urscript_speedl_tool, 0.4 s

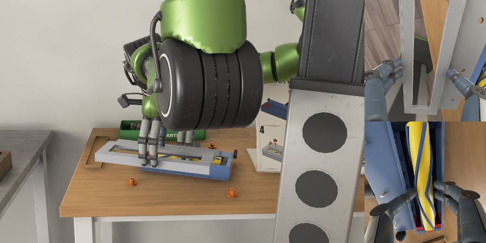R 26 421 1058, -3 100 -8, -22 -8 -97, 32, tips 0 -24 144, 12 25 146, -12 25 147. L -50 324 824, 0 100 0, 22 0 98, 77, tips 0 47 145, 12 -47 147, -12 -47 147. Base. Camera 474, 1 29 96, 100 -3 0

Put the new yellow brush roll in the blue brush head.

speedl(in_tool([-0.001, 0.003, -0.023, 0.00, 0.00, 0.00]), a=5) # right
rq_move(183) # right
set_thumb([0.000, -0.004, 0.001]) # right
set_index([0.000, 0.000, 0.000]) # right
set_middle([0.000, 0.000, 0.000]) # right
speedl(in_tool([0.000, 0.000, 0.000, 0.00, 0.00, 0.00]), a=5) # left
rq_move(129) # left
set_thumb([0.000, 0.000, 0.000]) # left
set_index([0.000, 0.000, 0.000]) # left
set_middle([0.000, 0.000, 0.000]) # left
set_base([0.000, 0.000, 0.000])
